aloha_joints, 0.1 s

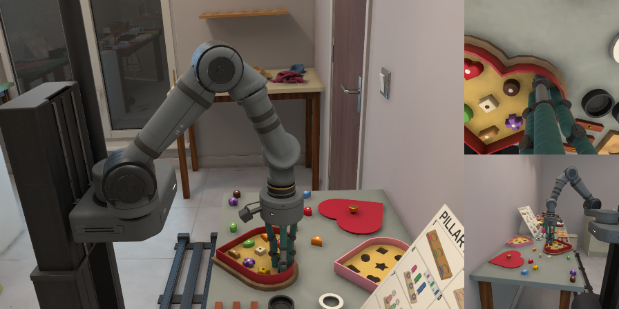R joints 65 -80 36 120 -6 28 -54, 439 -54 35, 0 0 -100, 88 -47 0, 24. Torso joints 742. Base. Camera 404 -950 696, -7 92 -38, 100 5 -6
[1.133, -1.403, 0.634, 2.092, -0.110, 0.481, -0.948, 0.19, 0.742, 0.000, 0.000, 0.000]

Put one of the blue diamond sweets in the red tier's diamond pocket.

[1.136, -1.406, 0.643, 2.094, -0.107, 0.467, -0.945, 0.16, 0.742, 0.000, 0.000, 0.000]
